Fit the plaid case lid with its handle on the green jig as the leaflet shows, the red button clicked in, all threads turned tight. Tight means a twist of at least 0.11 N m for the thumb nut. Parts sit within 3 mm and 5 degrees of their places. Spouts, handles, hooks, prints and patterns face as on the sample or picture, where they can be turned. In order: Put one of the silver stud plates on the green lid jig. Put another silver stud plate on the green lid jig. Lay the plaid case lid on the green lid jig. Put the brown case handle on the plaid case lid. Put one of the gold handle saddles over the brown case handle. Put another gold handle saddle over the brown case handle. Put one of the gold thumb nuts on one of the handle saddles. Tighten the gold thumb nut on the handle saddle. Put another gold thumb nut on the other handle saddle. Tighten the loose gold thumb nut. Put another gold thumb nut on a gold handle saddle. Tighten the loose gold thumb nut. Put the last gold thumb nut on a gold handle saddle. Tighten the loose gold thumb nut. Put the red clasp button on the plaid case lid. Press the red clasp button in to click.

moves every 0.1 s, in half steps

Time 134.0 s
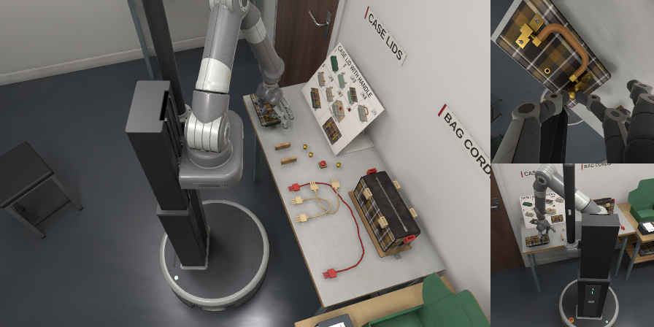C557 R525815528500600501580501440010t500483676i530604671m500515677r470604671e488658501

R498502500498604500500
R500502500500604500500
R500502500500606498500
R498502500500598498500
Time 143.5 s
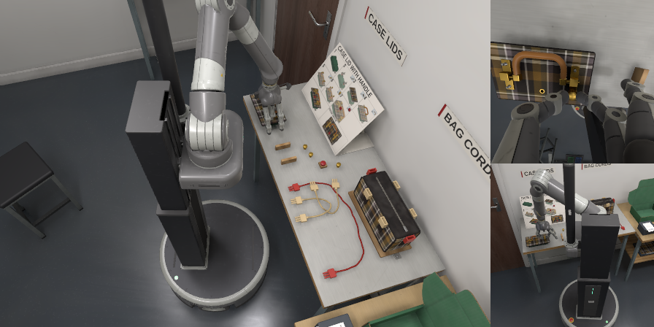C557 R524816528501600501531500405012t500482675i530596676m500517677r470598676e477663506

R500500500500540500500
R500500500500530500500
hold
hold
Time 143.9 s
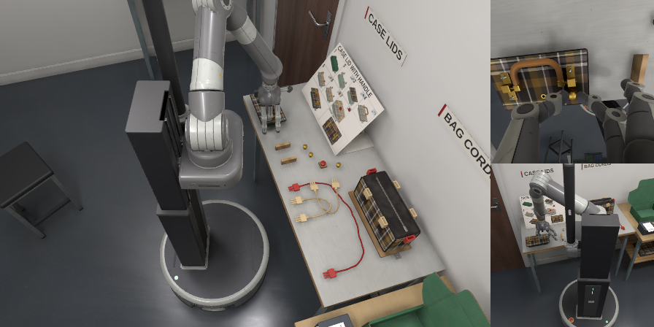C557 R524816528501600500511500401012t500482675i530596676m500517677r470598676e475664507

R500500500500522500500
R500500500500542500500
R498500500500530500500
hold
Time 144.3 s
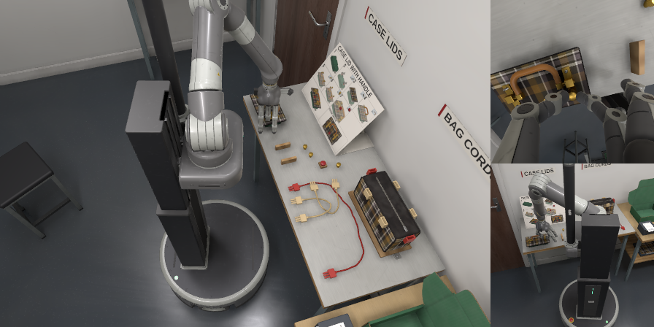C557 R525816528501600500493500400012t500482675i530596676m500517678r470598676e472665508

hold
Rt500510496i500499500m500483493r500499500
Rt500503499m500494498r500499500
Rt500499500i500501500m500501500r500501500
Rt500498500i500501500m500502500r500501500
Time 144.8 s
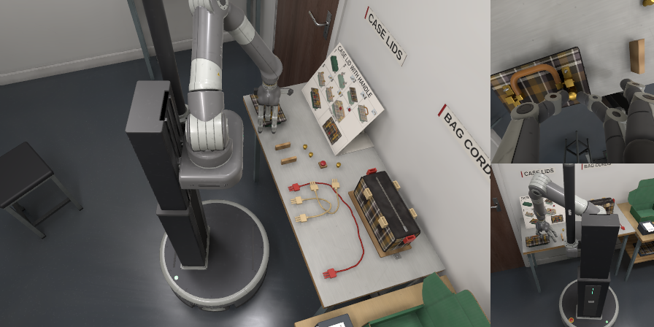C557 R524816528501600501492501400014t500481675i530595676m500518678r470597676e472665508

Rt500498500m500502500
hold
hold
R502500498
R502500498500496500500
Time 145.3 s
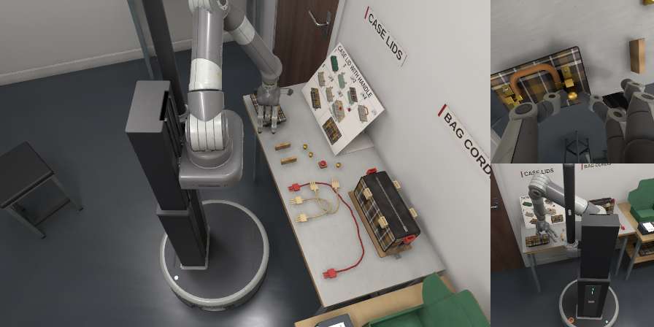C557 R524816528501600500492500400018t500479675i530596676m500520678r470598676e472665508

R500500500500464500500
R500500500500430500500
R502498498500416500500
R502498498500414500500
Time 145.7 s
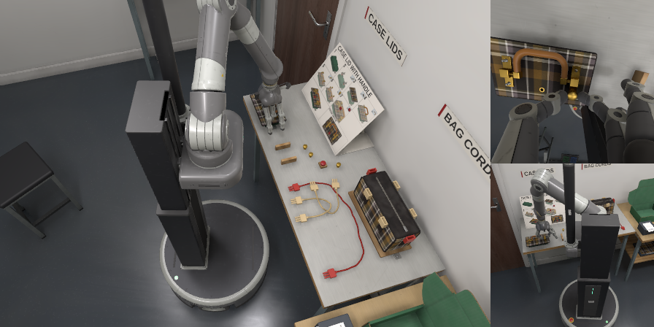C557 R524816528500600501543500410018t500479675i530596676m500520678r470598676e478662505

R500500500500414500500
R500500500500420500500
R500500500500452500500
R500500498500484500500i500505497r500505497
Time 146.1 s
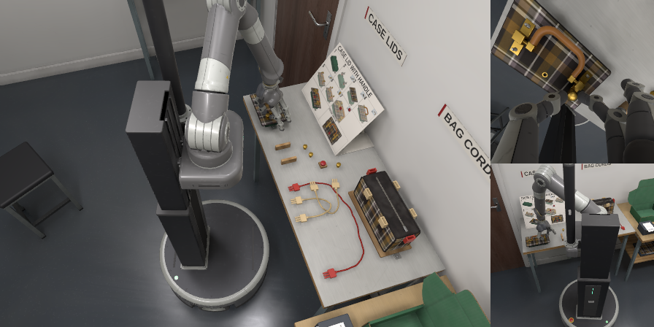C557 R524816528500600501579500439018t500479675i530596676m500520678r470598676e486660502

hold
Rr500504498
Rt500503501i500526483m500496500r500524483
Rm500495500
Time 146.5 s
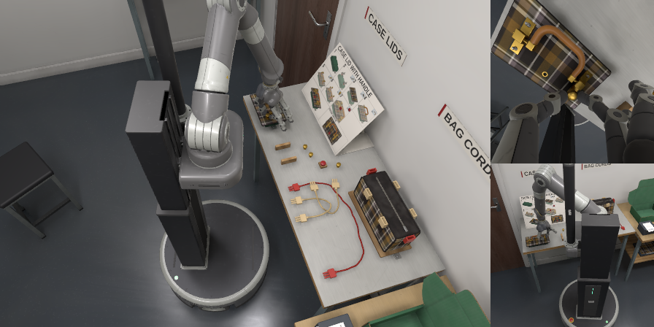C557 R524816528500600501579500439016t500480676i530613666m500519678r470615665e486660502

Rt500499500
Rt500503499i500505496m500495498r500505496
R500500500t500509496i500496504m500487494r500498502
Rt500515494i500493506m500479490r500493506
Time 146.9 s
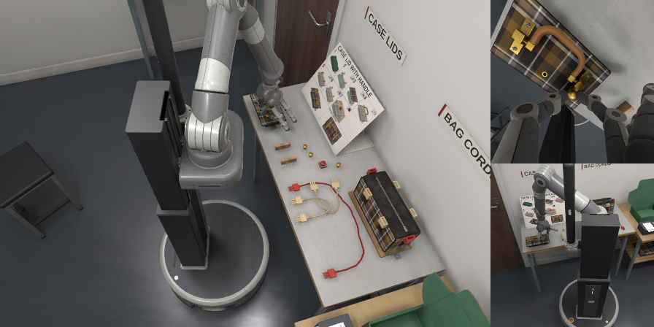C557 R524816527500600501579500439013t500481676i530622660m500517678r470623659e486660502

Rt500515494i500493506m500479490r500490508
Rt500515494i500492506m500478490r500491507
R500498500500504500500i500492506r500492506
R500498500500522500500i500492506r500492505
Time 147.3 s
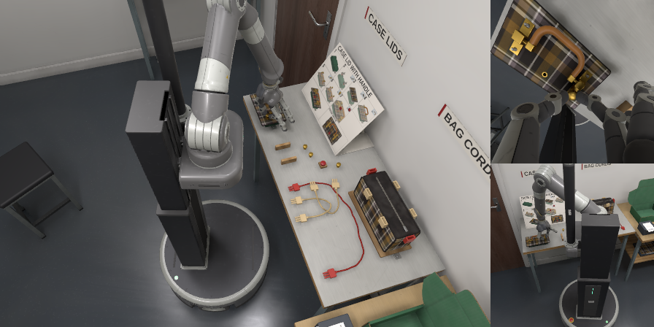C557 R524816528500600501577500436012t500481675i530612667m500517677r470612668e486660502

R500498500500538500500i500492505r500493505
R500500500500530500500i500496503r500494504
hold
Ri500498501r500499500
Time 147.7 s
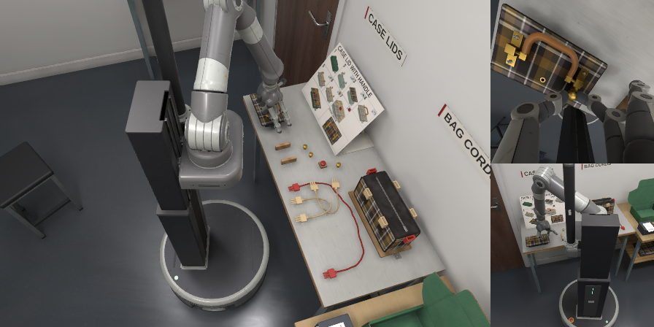C557 R524816528500600501565500424012t500482675i530608671m500517677r470605672e483660503

R500500500i500500499
R500500500500504500500r500499501
R500500500500522500500r500495502
R500500500500538500500r500497502
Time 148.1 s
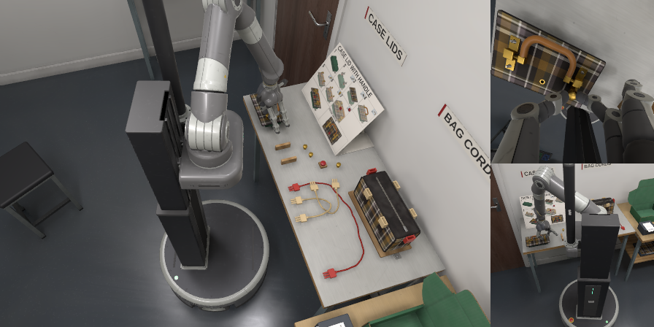C557 R524816528500600501557501418012t500482675i530602674m500517677r470602674e482661503

R500500500500530500500r500500499
Rr500498501
hold
Rt500513495r500496502
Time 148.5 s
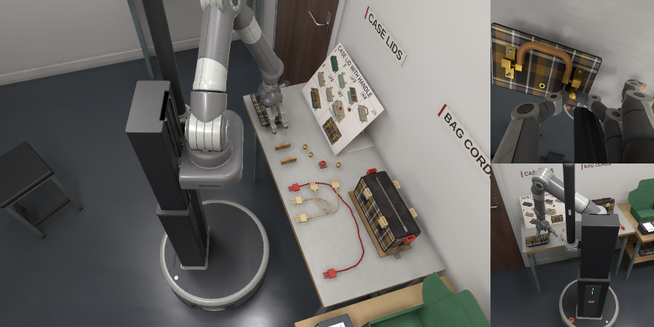C557 R525816528500600501549501413011t500482675i530602674m500517677r470600674e481661504

Rt500510496i500505497m500483493r500498501
Rt500503499i500502499m500494498r500501500
Rt500499500i500501500m500501500r500502499
Rt500498500m500502500
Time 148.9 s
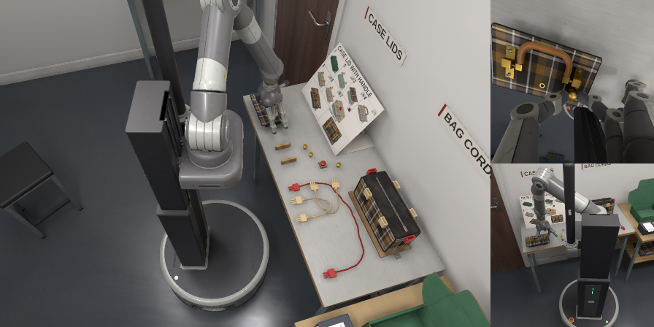C557 R525816528500600501549501413014t500481675i530602674m500519678r470600674e481661504

Rt500498500i500499500
Ri500498501
R500498500t500498500i500502499m500501500r500505497
R500484500i500501500
R500470498i500502499
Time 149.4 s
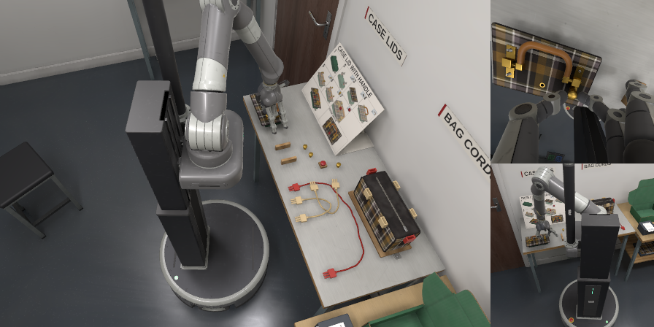C557 R524815528500600501549500413018t500479675i530603673m500520678r470604672e480660504

R500466498i500510493r500510494
R500470500t500499501i500513491r500514490
R500482500i500511492r500513490
Ri500514489m500501500r500511491
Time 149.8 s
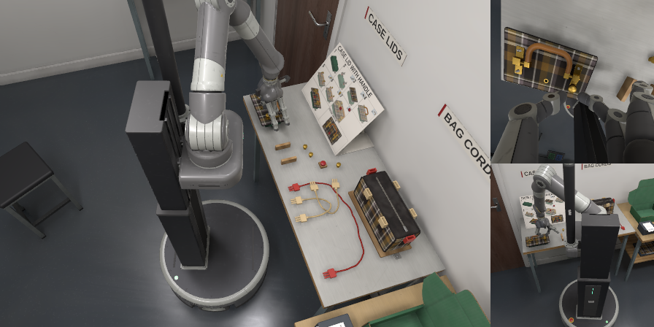C557 R524809528500600501549501413019t500478676i530613667m500520678r470616664e477657501

Rt500499500i500510491
Ri500508493r500505496
R504498498t500496500i500505496m500504500
R520490484
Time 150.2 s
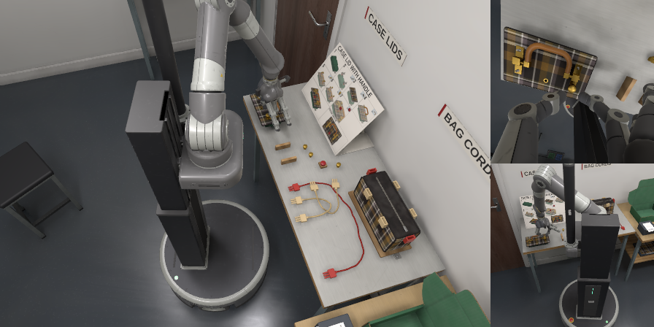C557 R525809527500600501549500413022t500476676i530624658m500522678r470624657e478656501

R539482467500498500500
R559476451500496500500
R573474441500492500500
R579478437500486500500
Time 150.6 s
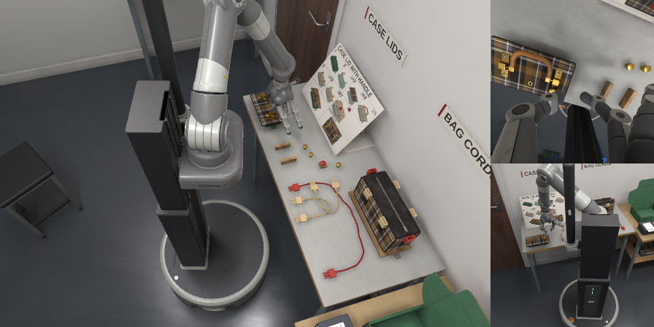C557 R537804518500600501552501415028t500474676i530625657m500525678r470624657e486652495

R581484432498480500500
R581488432498476500500e560494473
R579492435500472500500e561498471
R581498434500466500500
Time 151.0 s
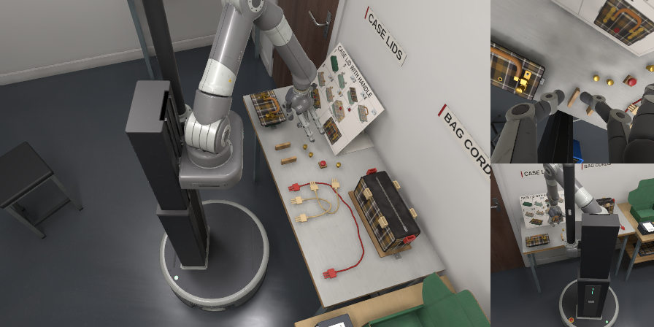C557 R555801503500600501567500426028t500474676i530625657m500525678r470624657e500650489

R581502434500462500500
R581504434500460500500
R581504434500458498500
R579508433500458498500
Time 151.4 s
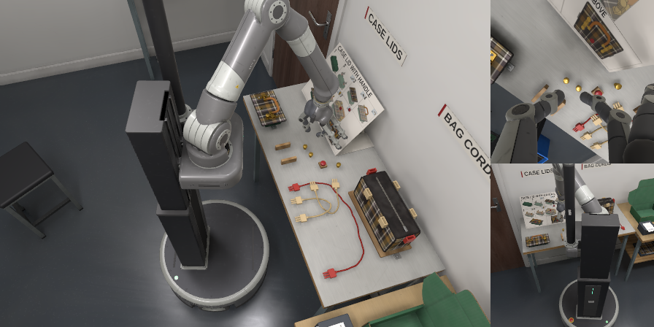C557 R573802488500600501587500450028t500474676i530625657m500525678r470624657e516652479

R579512435500458500500
R579522437500458500500
R575534439500458500500
R569546443500460498500
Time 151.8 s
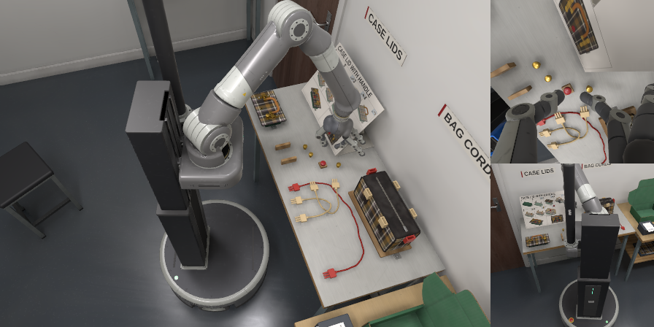C557 R590807474499600500598501481028t500474676i530625657m500525678r470624657e532658469

R561552449500464498500
R539552467500476498500
R518544486500488498500
R504524498
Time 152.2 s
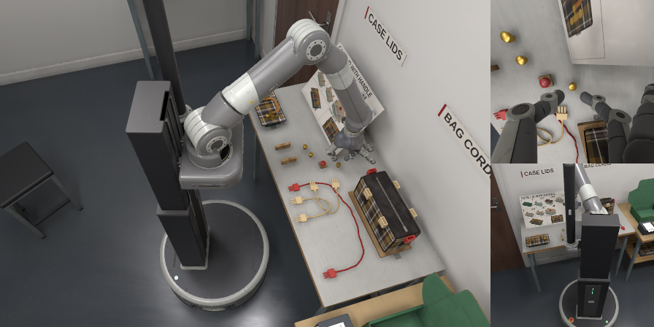C557 R599817466499600500600501500028t500474676i530625657m500525678r470624657e543668464

R500506500
hold
hold
R500518500
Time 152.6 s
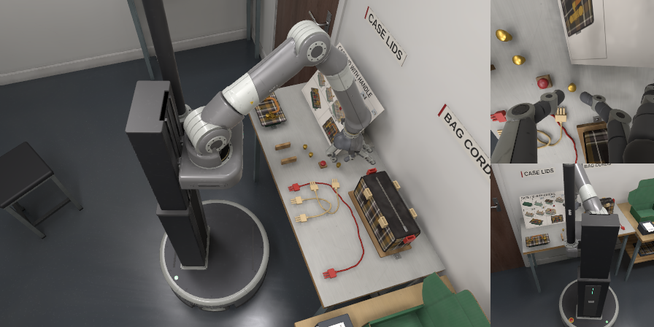C557 R600819466500600500600500501028t500474676i530625657m500525678r470624657e544668464

R500536500
R500542500
R502532502
R500518500
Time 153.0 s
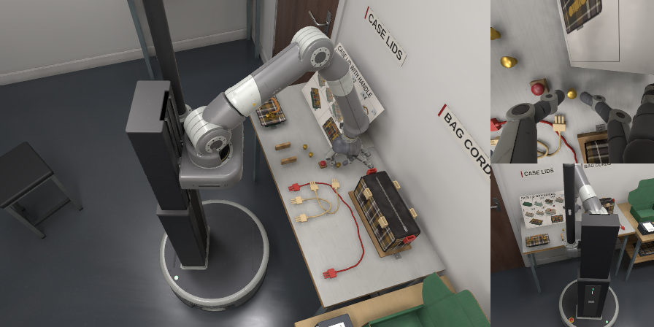C557 R600827466500600500600500501028t500474676i530625657m500525678r470624657e547674464

hold
hold
hold
Rt500505500m500495500
hold
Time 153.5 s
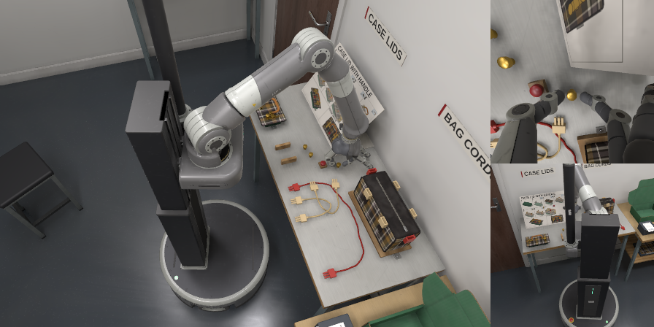C557 R600828466500600500600500501026t500474676i530625657m500524678r470624657e547674464

Rt500505500m500495500
Rt500505500m500495500
Rt500505500m500495500
Rt500501500m500499500
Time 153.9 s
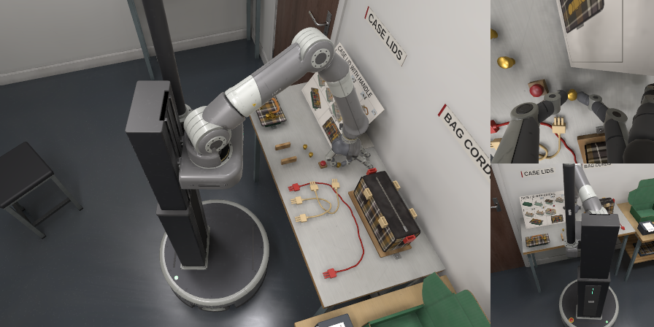C557 R600828466500600500600500501016t500480676i530625657m500519678r470624657e547674464

Rt500503499i500499501m500495498r500499501
Rt500507497i500496504m500489495r500493506
Rt500510496i500491507m500485494
Ri500491507r500492506
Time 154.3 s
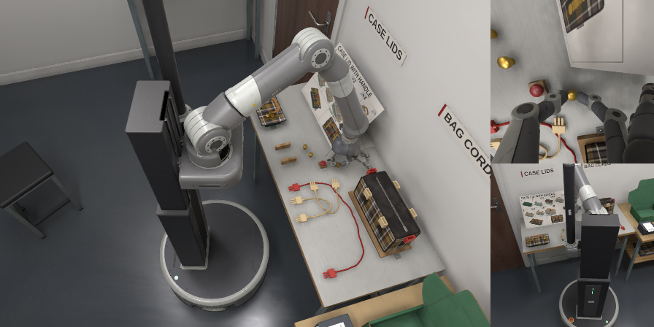C557 R600828466500600500600500501014t500481676i530620661m500517677r470620661e547674464

Ri500492506r500492506
Ri500492506r500492506
Ri500492505r500492505
Ri500492505r500492505
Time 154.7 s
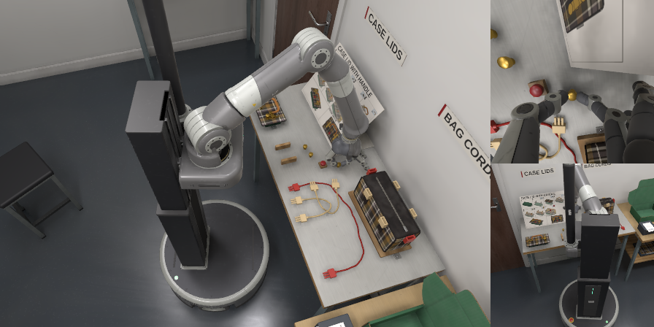C557 R600828466500600500600500501014t500481676i530610668m500517677r470610668e547674464

Ri500492505r500492505
R500492500i500492505r500492505
R500480500i500493504r500493504
R498470500
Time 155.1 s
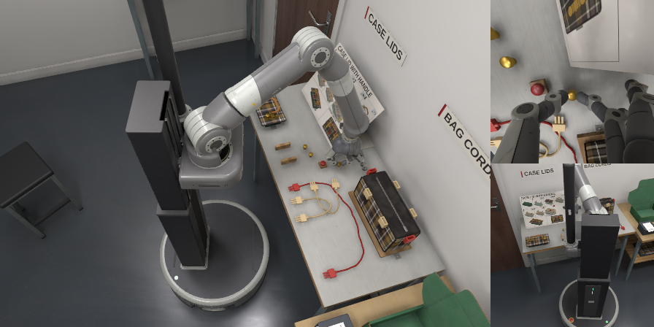C557 R600826466500600500600500501014t500481676i530600674m500517677r470601674e547673464

R498464500
R500470500
Ri500498500r500498501
hold
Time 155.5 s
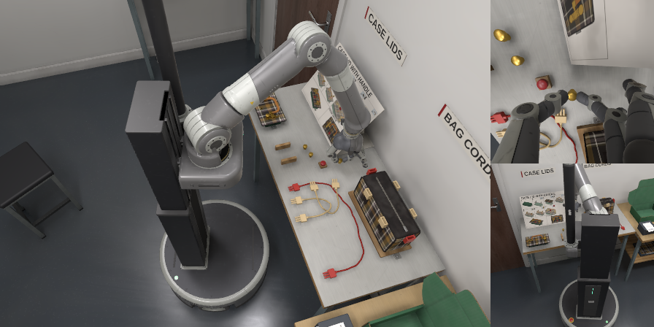C557 R600820466500600500600500501014t500481676i530598675m500517677r470599675e544669463

Ri500498501
Ri500498501
R486492500500498500500
R462478499500494500500
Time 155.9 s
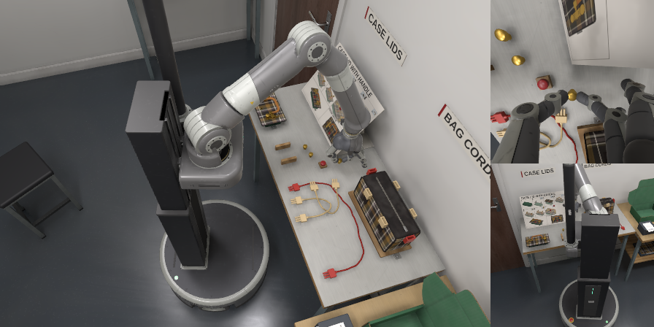C557 R599820466500600500600500501014t500481676i530595676m500517677r470597676e544668463

R436466501500488500500
R414458510500480500500
R406460524500468500500
R407464542498456502500
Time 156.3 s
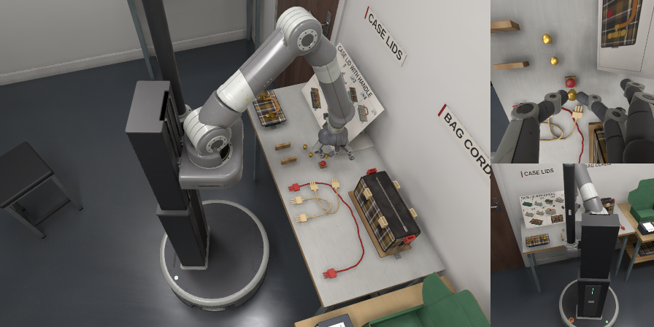C557 R581811469501600501598499518014t500481676i530595676m500517677r470597676e534655462

R413472560498448502500
R421480573500440502500e453474529
R430486581500436502500e457484533
R436488587498434502500e463490531
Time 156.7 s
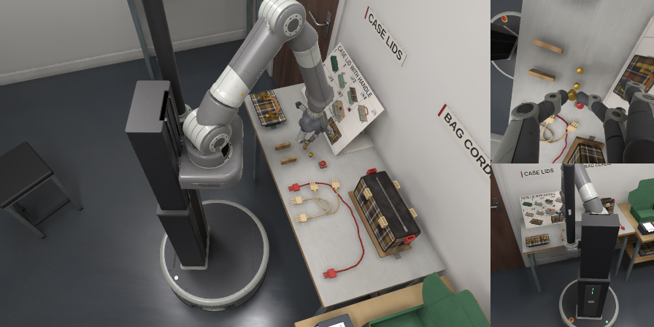C557 R563806484501600500581499559014t500481676i530595676m500517677r470597676e523648467

R436490589500434502500e465492529
R436490587500434500500e467494529
R436490587500432500500e468496527
R436490589500432502500
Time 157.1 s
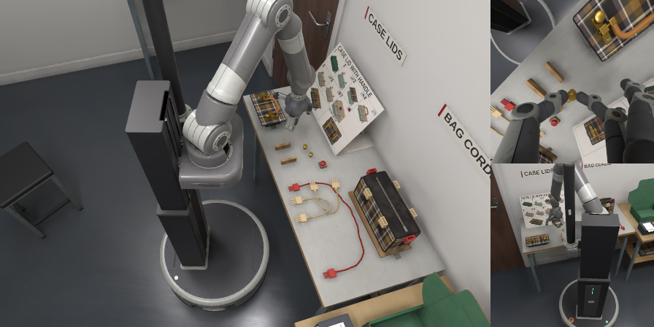C557 R549804504501600500540500592013t500481676i530595676m500517677r470597676e515647474

R436490587500434502500
R438490587502434500500
R436490587502434500500
R436490587500434500500
